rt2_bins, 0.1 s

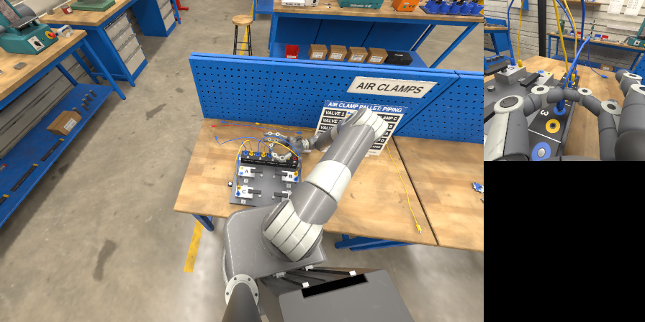R 501 -113 119, 5 99 -11, 100 -4 7, 0, tips 0 -13 159, 30 94 176, 0 5 162, -30 95 177. Base. Camera 6 144 890, 51 -10 -85, -19 -98 0

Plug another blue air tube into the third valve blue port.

0 128 128 128 128 128 128 255 128 128 128 128 128 128 128 128 128 128 128 128 128 128 128
